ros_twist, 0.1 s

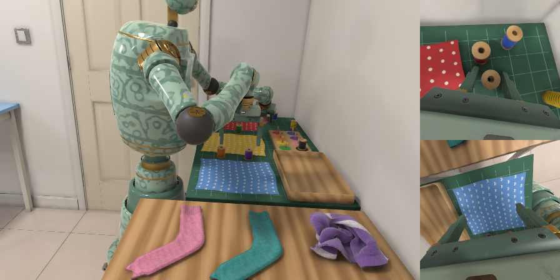R 341 -250 163, 1 0 -100, -100 0 -1, 110. L 536 492 23, 20 55 -81, 94 -33 1, 50. Base. Camera 270 -1186 521, -3 93 -36, 100 5 4

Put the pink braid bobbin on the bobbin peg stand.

right_twist: {linear: {x: 0.000, y: 0.000, z: 0.000}, angular: {x: 0.00, y: 0.00, z: 0.00}}
right_gripper: {position: 0.110}
left_twist: {linear: {x: 0.000, y: 0.000, z: 0.000}, angular: {x: 0.00, y: 0.00, z: 0.00}}
left_gripper: {position: 0.047}
cmd_vel: {linear: {x: 0.000, y: 0.000}, angular: {z: 0.00}}
